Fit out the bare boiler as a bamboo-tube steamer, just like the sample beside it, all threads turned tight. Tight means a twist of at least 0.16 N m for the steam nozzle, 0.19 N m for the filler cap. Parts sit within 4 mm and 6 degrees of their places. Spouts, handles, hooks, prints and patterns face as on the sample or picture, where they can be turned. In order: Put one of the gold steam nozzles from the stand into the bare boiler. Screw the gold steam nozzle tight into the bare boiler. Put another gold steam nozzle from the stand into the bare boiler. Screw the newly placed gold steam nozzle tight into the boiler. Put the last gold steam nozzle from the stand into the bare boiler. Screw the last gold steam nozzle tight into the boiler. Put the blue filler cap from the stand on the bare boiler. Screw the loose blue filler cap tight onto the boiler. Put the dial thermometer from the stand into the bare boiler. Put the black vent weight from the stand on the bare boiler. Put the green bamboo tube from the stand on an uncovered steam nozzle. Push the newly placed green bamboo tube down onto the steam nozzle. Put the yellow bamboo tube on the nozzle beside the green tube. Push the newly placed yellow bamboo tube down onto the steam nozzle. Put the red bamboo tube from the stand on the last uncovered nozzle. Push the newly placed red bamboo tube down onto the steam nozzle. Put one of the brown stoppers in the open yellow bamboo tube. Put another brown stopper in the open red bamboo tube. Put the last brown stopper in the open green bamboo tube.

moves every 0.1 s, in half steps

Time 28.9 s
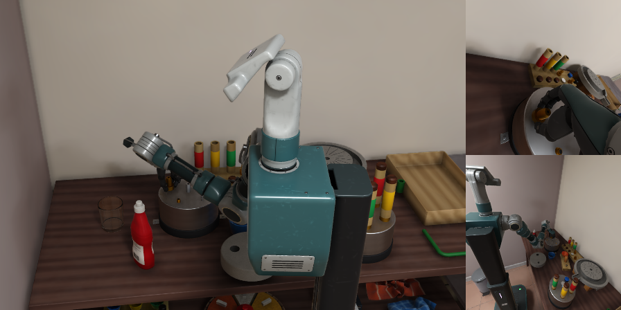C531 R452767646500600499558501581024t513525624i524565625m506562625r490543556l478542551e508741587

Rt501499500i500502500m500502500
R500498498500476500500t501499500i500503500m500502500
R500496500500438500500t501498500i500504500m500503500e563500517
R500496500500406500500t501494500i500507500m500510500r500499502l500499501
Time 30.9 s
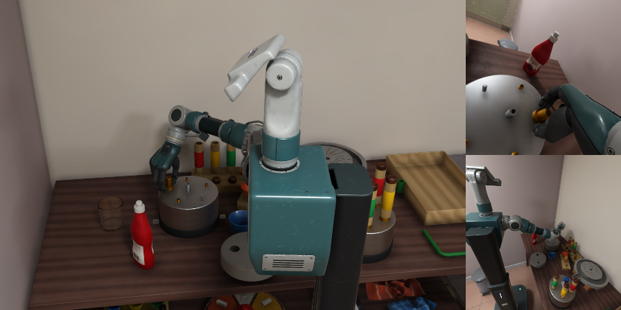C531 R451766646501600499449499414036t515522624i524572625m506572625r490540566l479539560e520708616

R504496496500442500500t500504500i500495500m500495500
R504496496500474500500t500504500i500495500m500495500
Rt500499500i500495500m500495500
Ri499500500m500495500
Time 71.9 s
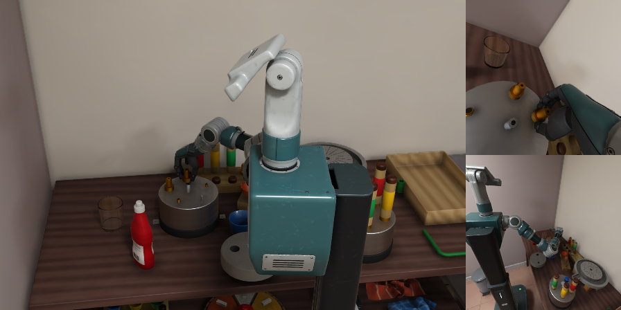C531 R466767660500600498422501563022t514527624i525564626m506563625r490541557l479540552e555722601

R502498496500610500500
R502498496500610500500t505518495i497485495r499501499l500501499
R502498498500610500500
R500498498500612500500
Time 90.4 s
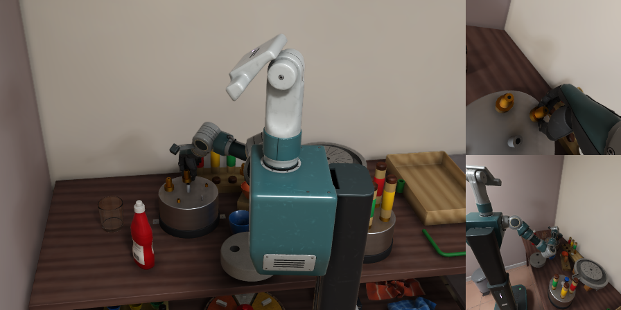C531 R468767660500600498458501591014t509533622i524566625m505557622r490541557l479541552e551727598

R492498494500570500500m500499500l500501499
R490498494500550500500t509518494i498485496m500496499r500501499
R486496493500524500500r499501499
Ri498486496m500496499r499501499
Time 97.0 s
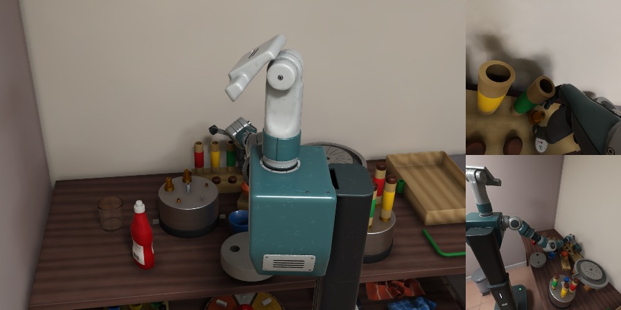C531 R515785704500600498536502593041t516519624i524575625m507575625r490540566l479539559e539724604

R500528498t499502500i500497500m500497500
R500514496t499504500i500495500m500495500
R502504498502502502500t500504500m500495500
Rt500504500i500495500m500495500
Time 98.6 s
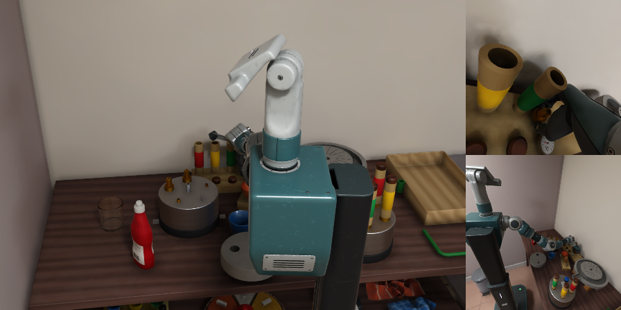C531 R515789704500600498537502593024t515527624i524565625m506565625r491540561l479540555e537725604

R500484498500496500500r499500497l500500498
R500462496500488500500
R500440496500476500500
R500426496500468500500r500501498l500501499e544478504
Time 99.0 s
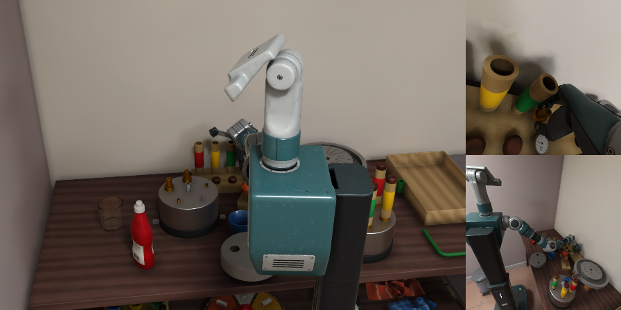C531 R515783704500600498529502596024t514526624i524565625m506564625r490540558l479540553e541724604

R500418496500462500500
R498416496502460500500
R496422492500460502500r500502499l500501499
R493428488500460500500
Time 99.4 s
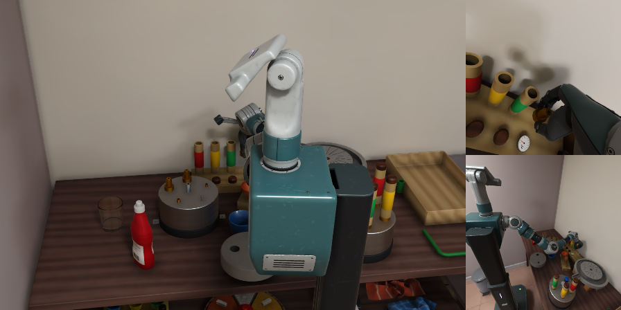C531 R515767703500600498503502600024t514526624i524565625m506564625r490541556l478541552e551720604

R491436484500460500500
R489442479500460500500
R487448473500460500500
R483454469500460500500
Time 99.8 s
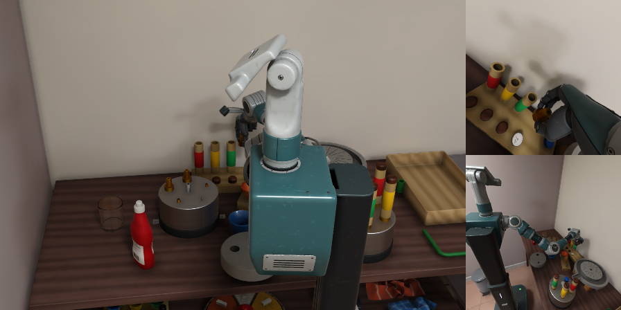C531 R513755700501600499475502597024t514526624i524565625m506564625r490543556l478542551e557717604

R482462467500460500500
R478468463500460502500
R476474459500460500500
R472480453500460500500
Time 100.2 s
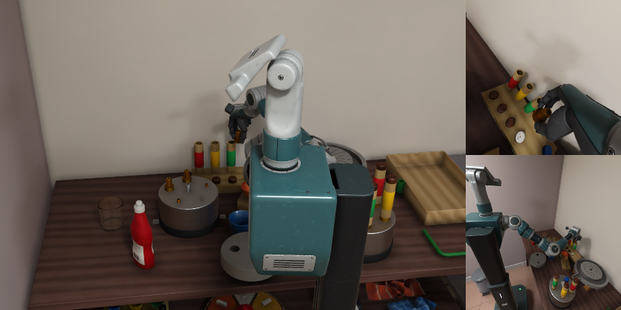C531 R509749693500600499449501586024t514526624i524565625m506564625r490543556l478542551e560716602

R470484449498460500500
R469492444498460500500
R465498442500460500500
R461504436500460500500
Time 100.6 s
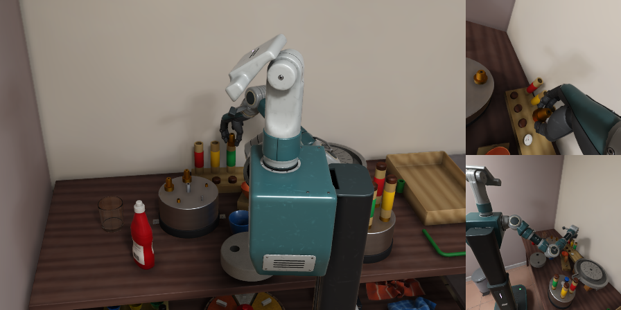C531 R502747683501600499427501569024t514526624i524565625m506564625r490543556l478542551e563717600

R459508434500460500500
R459512432498460500500e506504492
R459514430498460500500
R459514430498460500500
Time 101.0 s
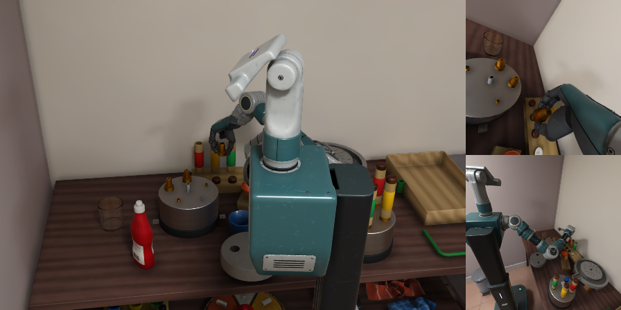C531 R494749670501600499411501546024t514526624i524565625m506564625r490543556l478542551e564718598

R459514430500460502500
R457512430500460502500
R461520434500460500500
R465530442500460500500
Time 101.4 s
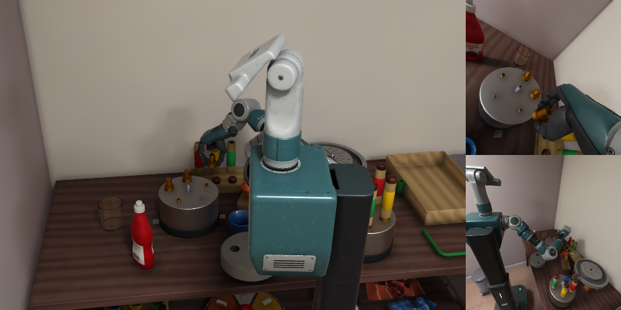C531 R486752656501600499402501519024t514526624i524565625m506564625r490543556l478542551e564720596

R474538457498466500500
R485542475498478500500
R496532492500490500500
R500518496
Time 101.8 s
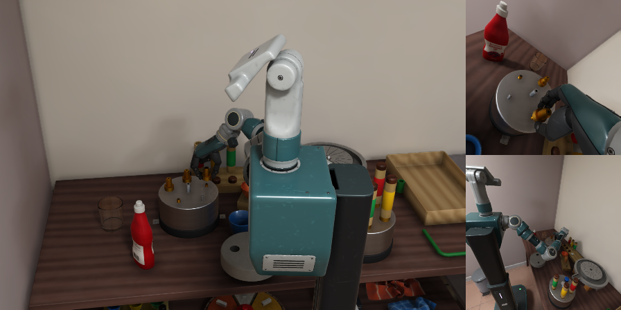C531 R483760651501600499400501502024t514526624i524565625m506564625r490543556l478542551e563722596

hold
hold
hold
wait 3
R498508498
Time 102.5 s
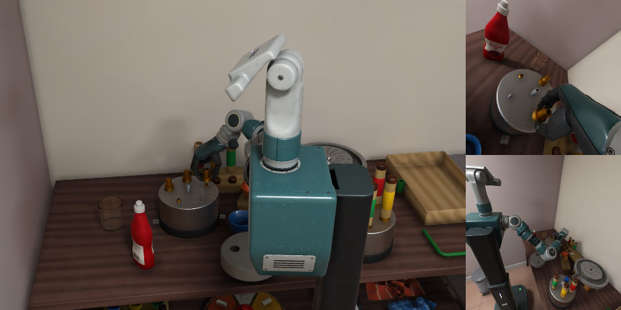C531 R483761651500600499400500502024t514526624i524565625m506564625r490543556l478542551e563722596

R498518498
R498522498
R498518500
R500516500
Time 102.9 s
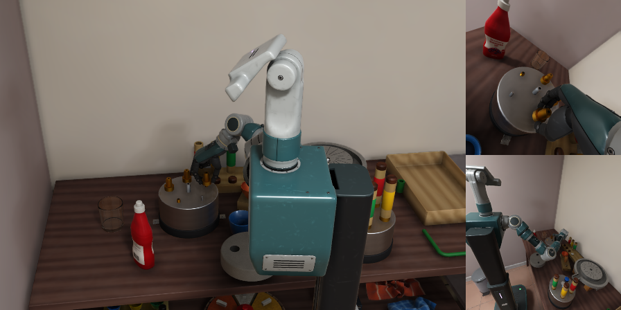C531 R482765651500600499400500502024t514526624i524565625m506564625r490543556l478542551e562723595

R500514498
hold
R500502498
hold
hold
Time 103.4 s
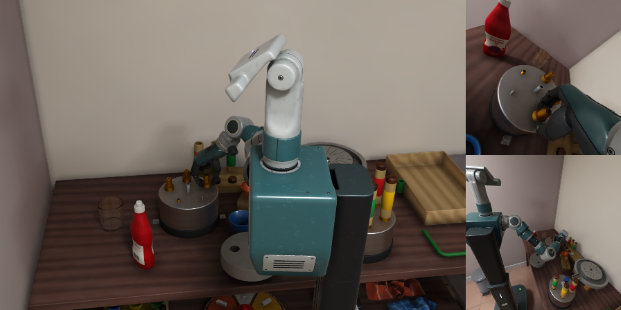C531 R482767651500600499400500502023t514527624i524565625m506564625r490543556l478542551e562724595

R500500498500536500500t502517496i498491498m500493498
R500500498500574500500t502518495i498490497
R500500498500602500500t502519495m500492498
R500500498500612500500i498489497m500492497e488552447
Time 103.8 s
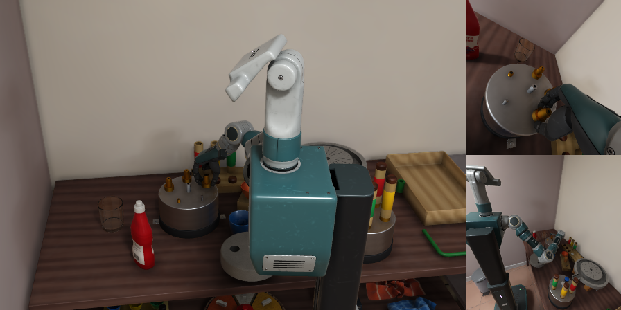C531 R482767651501600498409502542023t514527624i524565625m506564625r490543556l478542551e564728588

R500500498500616500500
R500500498500616500500
R500500498500616500500
R500500498500618500500
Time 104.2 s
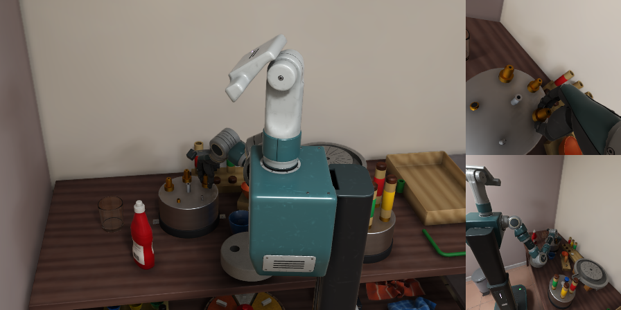C531 R482767650500600498466502594023t514527624i523565625m506564625r490543556l478542551e554741579

R500500500500618498500
R500500500500616498500
R500500498500604498500
R500500498500588498500t503515496i499493498m500495498e405502514
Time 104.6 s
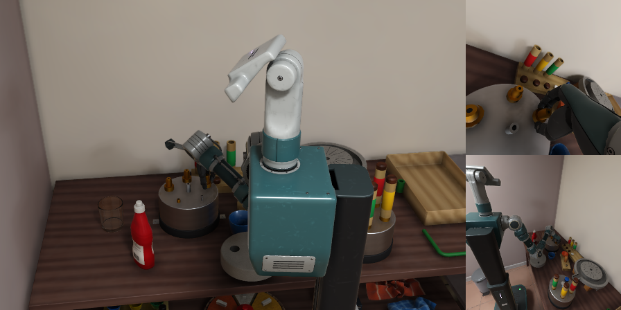C531 R482767650499600498542502591023t513527624i523565625m506564625r490543556l478542551e531748577

R500500498500556498500t501505499i500498499m500498499
Rt501499500i500501500m500501500
R500500500498506498500t501499500i500501500
R502500500498494498500t501498500i500502500m500501500
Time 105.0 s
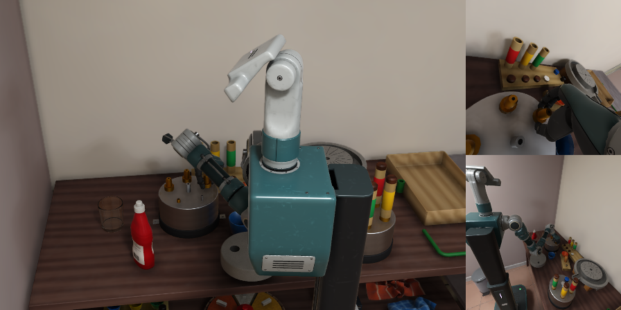C531 R482767650500600499564501577026t513525624i524566625m506566625r490543556l478542551e524747579

R500500500500464500500t501498500i500502500m500502500
R502498500500430500500t502495500i500506500m500507500r500499501l500499501
R504496498500404500500t502494500i500506500m500509500r500497503e602488499
R504496498500392500500t501497500i500505500r500498506l501498505
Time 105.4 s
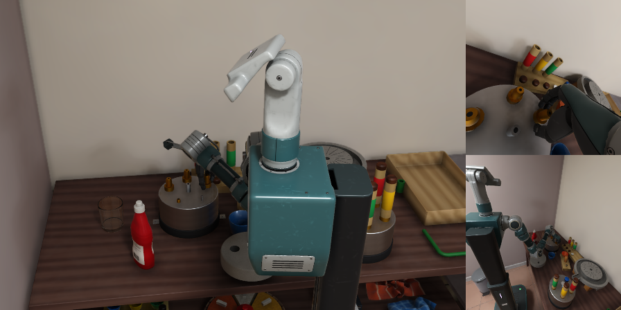C531 R482767651501600498528501596037t514520624i524571625m506572625r490541557l478541552e536747578

R502496498500388502500m500502500l501499504
R500498498500386502500r500500503l501498504
R498498498500386502500r500500502l500500504
R500498500500386502500r500500502
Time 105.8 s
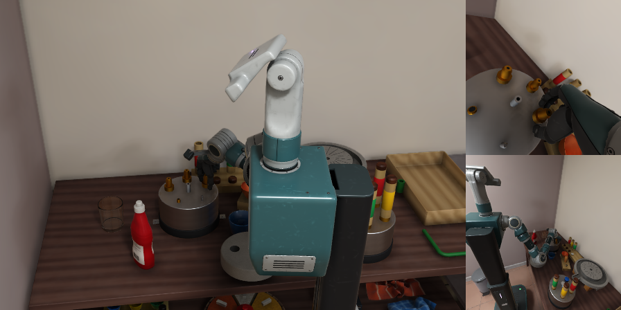C531 R482767651502600498453502588040t515519624i524573625m506574625r490540562l479539557e556739580

R500496500500388502500r500500502l500500502
R500496500500388502500r500500502l500500501
R498496498500388502500r500500502e505442560
R498498498500388502500
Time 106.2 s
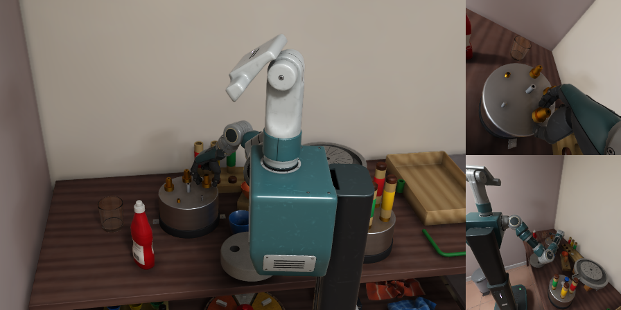C531 R483767651502600499405502530040t515519624i524574625m506574625r490540565l478539559e565725591

R496498498498388502500
R498498498498388500500
R498498496500388500500
R498498496500388502500t500503500i500498500m500497500
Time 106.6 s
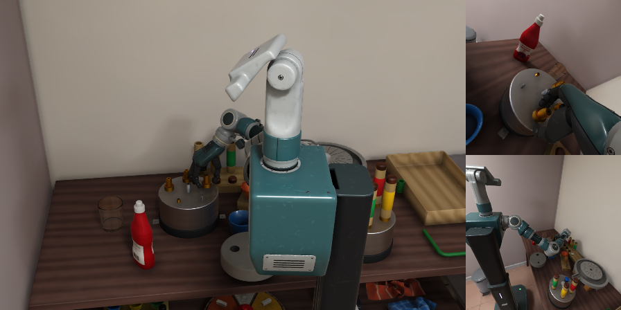C531 R482766651501600498411500455040t515519624i524574625m506574625r490540566l478539559e555716605

R500498496500398502500t500505500i500495500m500495500
R500496498500414500500t500505500m500495500
R502496498500448500500t500505500i500495500m500495500
Rt500504500i500495500m500495500
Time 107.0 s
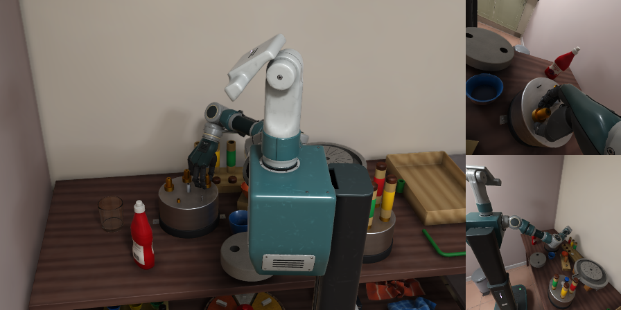C531 R482766651500600498451499413029t515525624i524568625m506568625r490540566l478539559e542709614

Rt500504500i500495500m500495500
Rt500499500i500500499m500495500
R502500496t501503499i500498499m500498499
R502500496502520498500t501511498i499495499m500496498r500500499l501500499
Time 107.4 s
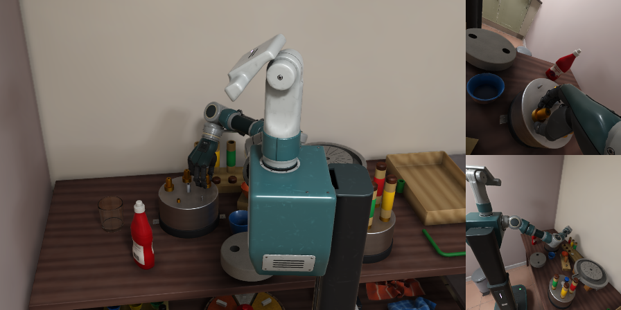C531 R482766651500600498452498412026t514525624i524567625m506565626r490540566l478539559e542708614

R500500496502554498500t502515497i499493499m500495498r500500497l501500497
R502500496500584500500m500495498
R502500496500602502500t503515496i499493498m500494498r500500497
R502500498500610500500t504517495i499492498m499493497r500500497l501500498e573544437
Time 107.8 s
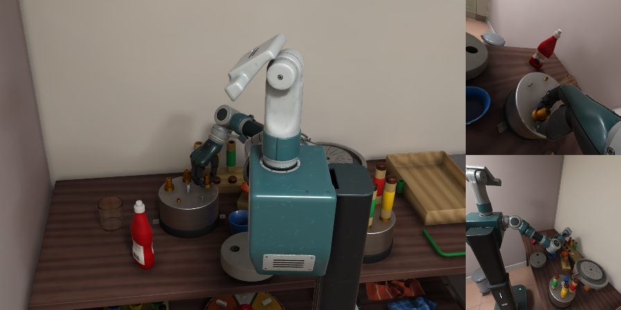C531 R482766651501600498416500446023t513527624i524566625m506564625r490540563l479539557e553716606

R500500498500614500500t504518495i499491498m499492497l501500498
R500500498500612500500r500500497l500500498
R500500498502612502500r500500497l500500498
R500500498502612500500l500500498
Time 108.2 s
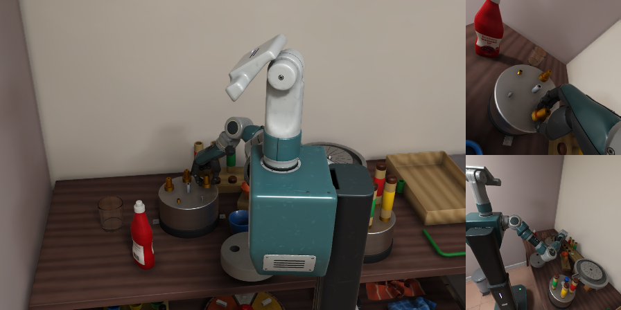C531 R483766651501600498402502520022t514528624i524566626m506564625r491540559l479539554e565723594

R498500498502612500500e501550446
R498500498502612500500i498490497r499501498l500501498
R498500498502614500500
R498500500500614500500
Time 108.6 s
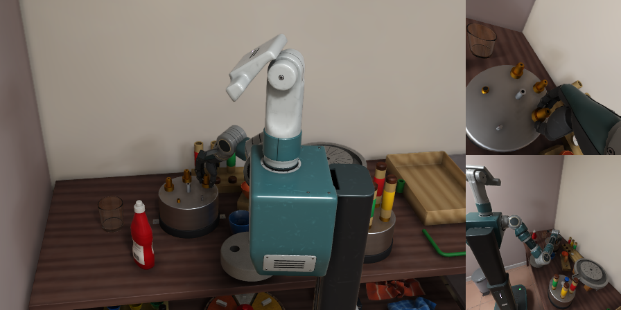C531 R483767651500600498444502583022t514528624i524565625m506563625r490540557l479540552e562734583

R498500500500614500500m500494497r500502499l500501499
R498500500500614498500
R498500500500614498500
R498500500500606498500e387522509
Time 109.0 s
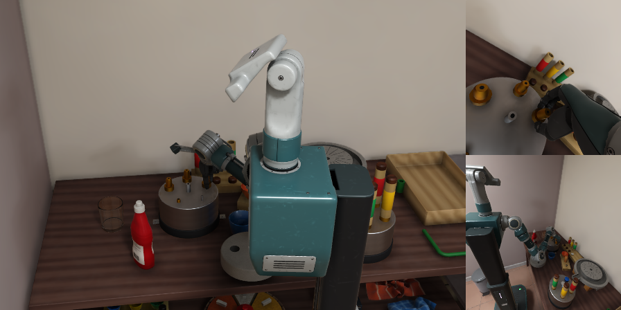C531 R482767650499600498518502598022t513527624i524565625m506563624r490542556l478541551e542744580

R498500500500596498500
R498500500500570496500t503510498i499496499m500497499
R498500500500538498500t501500500i500501500m500499500
Rt501499500m500501500
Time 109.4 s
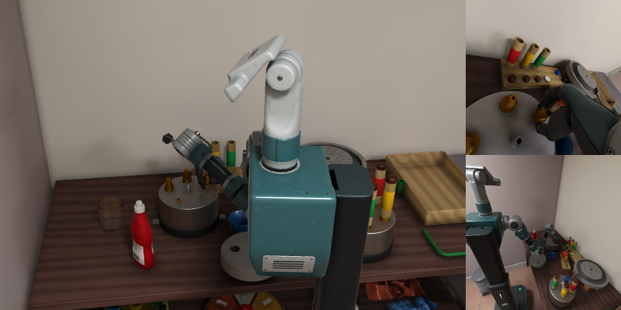C531 R482767650500600498563501578024t512526624i524565625m506564625r490542556l478541551e527746581

R500500500t502499500i500502500m500501500
R500498500500480498500t502499500i500503500m500502500
R500498500500446498500t502498500i500503500m500503500
R502498498500416500500t502495500i500507500m500509500r500500503l500500502e592488500
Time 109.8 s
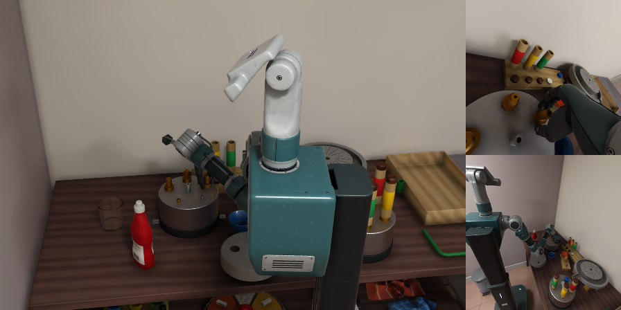C531 R482767651501600498551501586030t513523624i524568625m506566625r490542556l478541551e531746581

R502498496500398502500t503495499r500499504l500499503
R502496498500390502500t502497500r500498508l501498506
R500498498500386502500t501500500m501502500r500499506l500499504
R500498498502386502500
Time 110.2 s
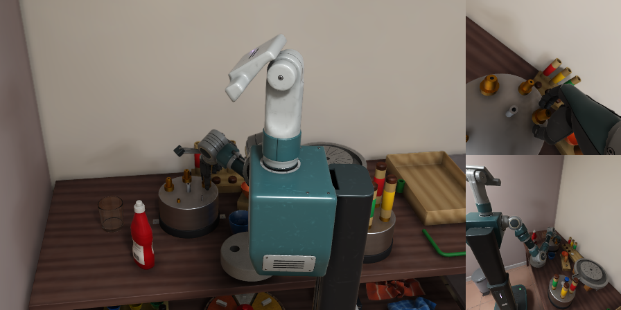C531 R482767651501600497480503598040t515519624i524574625m506574625r490540563l479539556e552740581

R500498498502388502500r500500502l500500502
R500496498500388502500r500500502l501499503
R498496498500388502500
R498498500500388502500r500500501e517434559
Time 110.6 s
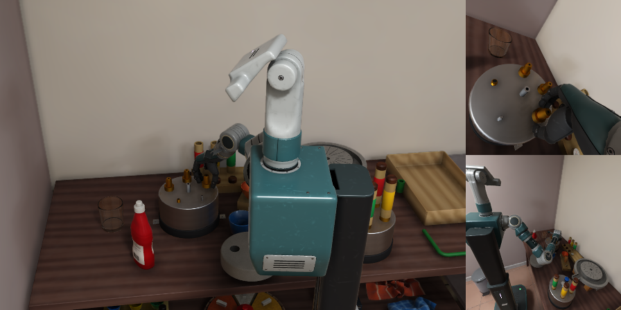C531 R483767651501600498417502556040t515519624i524574625m507574625r490541566l479539559e566727588

R498498500500388502500
R498498498500386502500
R498498496500386500500
R498498496500388500500
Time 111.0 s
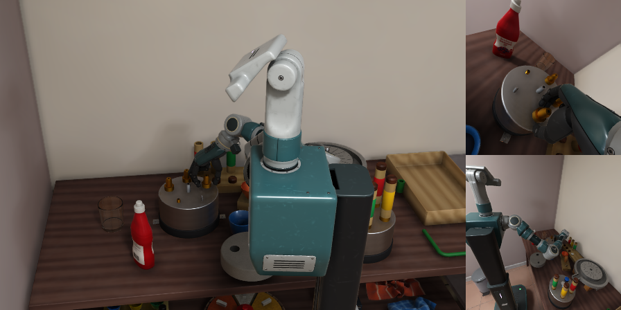C531 R483767651501600498402501482040t515519624i524574625m507574625r490540566l479539559e562717601

R496496496500388500500
R498498496500394502500t500505500i500496500m500496500
R500498496500404500500
R502498498500430500500t500505500i500496500m500496500
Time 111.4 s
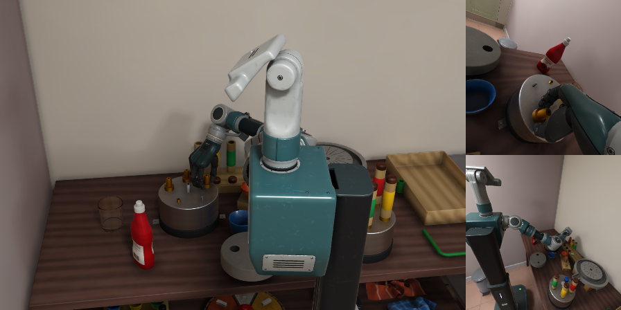C531 R482766651500600498439499421033t515523624i524571625m507571625r490540566l479539559e547709612

R502496498500464500500t500504500i500496500m500496500
Rt500504500i500496500m500496500
R502498496t500504500i500496500m500496500
Rt500499500i500501500m500496500
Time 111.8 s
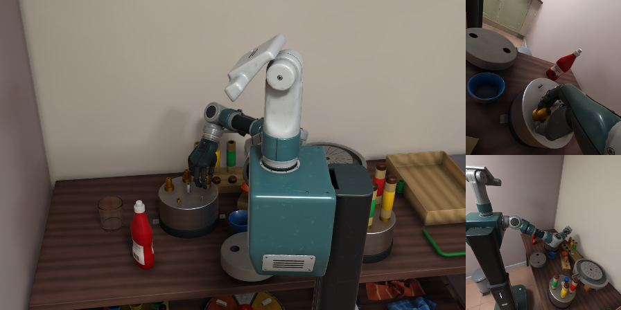C531 R482766651500600498452499412027t515526625i524567625m507567625r490540566l479539559e543707614

R500498496500506500500i500501500m500496501
R500500496500536500500t500506499i500497500m500499500
R500500496500570498500t501513497i499493499m500497498r500500497l500501498
R502500496500596500500t501516496i499492498m499496497l501500497
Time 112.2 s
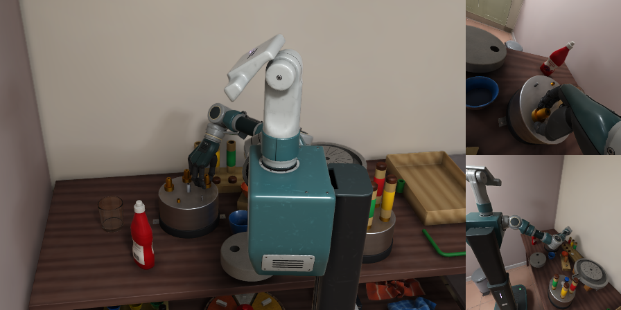C531 R482766651501600498433499425025t514526624i524566626m507565625r490540566l479539559e548710611

R502500496500608500500t503517496i499493498m499495498r500500497l501500497e577542442
R502498498500612500500t504518495i499492498m500494498r500500497l501500497
R500498498500614500500t505519495m500494498r500500497
R500498498502612502500t505518495r500500497l500500498
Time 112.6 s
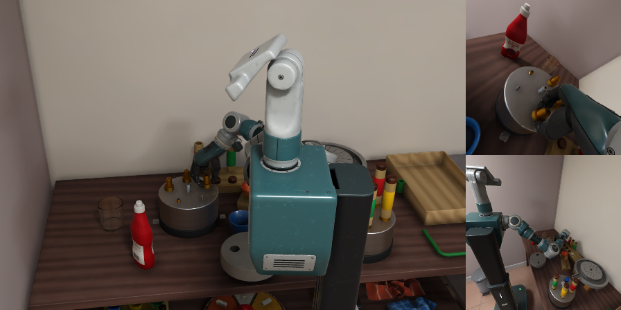C531 R482767651502600498400501491023t513528624i524566625m506564625r490540561l479539555e563718599

R500498498502608502500i499491497r500500497l500500498
R498498498502606502500
R496498498500608500500r500501497l500501498e494550456
R496498498500610500500
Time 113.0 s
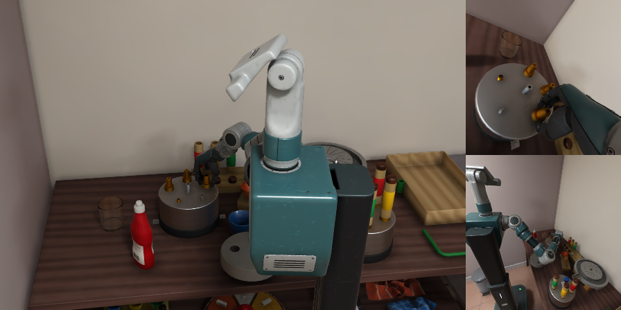C531 R483767651501600498420502560023t514528624i524566625m506564625r491540558l479539553e568725589

R496498498502612500500
R496498500502612500500t505518495r499501499l500501499
R496498500502614500500
R496498500500614498500
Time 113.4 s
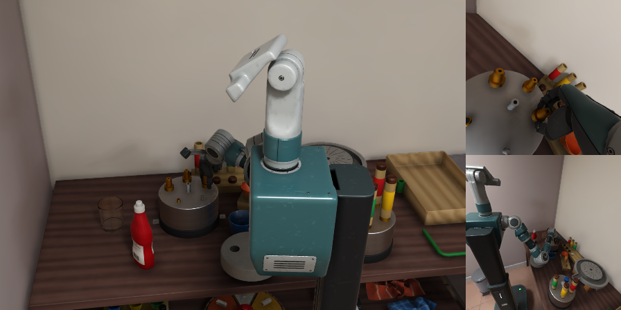C531 R483767651500600498484502599022t514527624i524566625m506564624r490542557l478541551e555738583

R496498500500614498500i498491498r500501499l500501499
R498498502502604498500e389522511
R498498502502592498500t505516495i498493498m500496498
R498498502502562498500t502507498i500497499m500498499
